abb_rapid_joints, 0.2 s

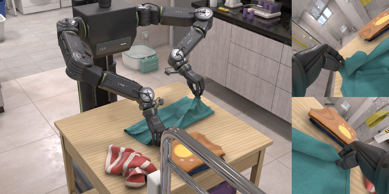R joints 83 19 -112 76 44 -53 86, 634 -71 833, 4 -1 -100, 100 -5 4, 5, tips 13 33 103, 18 50 105, 3 52 105, -10 47 102, -23 49 92. L joints 93 51 -117 122 17 -73 105, 543 198 929, 34 6 -94, -93 -16 -34, 0, tips 12 -36 104, 18 -46 106, 3 -43 105, -10 -39 102, -23 -41 91. Torso joints 720. Base. Camera 1663 -795 1776, -73 47 -50, 54 84 -1
T_ROB_R: MoveAbsJ [83.0,19.4,-112.4,76.3,44.3,-52.7,85.8], vmax, fine, tool0;
T_ROB_R: g_MoveTo 5.0;
T_ROB_R: Set_thumb [13.1,33.1,103.3];
T_ROB_R: Set_index [17.8,49.8,104.8];
T_ROB_R: Set_middle [3.5,51.6,105.0];
T_ROB_R: Set_ring [-10.4,47.0,102.4];
T_ROB_R: Set_little [-23.0,48.9,91.9];
T_ROB_L: MoveAbsJ [92.9,50.7,-117.1,122.0,17.2,-72.9,105.4], vmax, fine, tool0;
T_ROB_L: g_MoveTo 0.0;
T_ROB_L: Set_thumb [12.5,-35.9,103.6];
T_ROB_L: Set_index [18.1,-46.2,105.8];
T_ROB_L: Set_middle [3.0,-43.3,104.6];
T_ROB_L: Set_ring [-10.4,-39.2,102.4];
T_ROB_L: Set_little [-22.8,-41.2,91.2];
Set_torso [719.5];
Set_base [0.0,0.0,0.0];

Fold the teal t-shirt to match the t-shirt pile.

T_ROB_R: MoveAbsJ [82.8,19.3,-112.5,76.1,44.3,-52.5,85.8], vmax, fine, tool0;
T_ROB_R: g_MoveTo 0.0;
T_ROB_R: Set_thumb [14.2,44.7,98.6];
T_ROB_R: Set_index [16.8,41.8,102.8];
T_ROB_R: Set_middle [3.5,46.7,103.7];
T_ROB_R: Set_ring [-10.4,46.3,102.3];
T_ROB_R: Set_little [-22.8,47.7,91.8];
T_ROB_L: g_MoveTo 0.3;
T_ROB_L: Set_thumb [15.8,-56.0,93.6];
T_ROB_L: Set_index [16.7,-33.0,100.4];
T_ROB_L: Set_middle [3.3,-38.2,102.0];
Set_base [0.2,0.0,0.0];
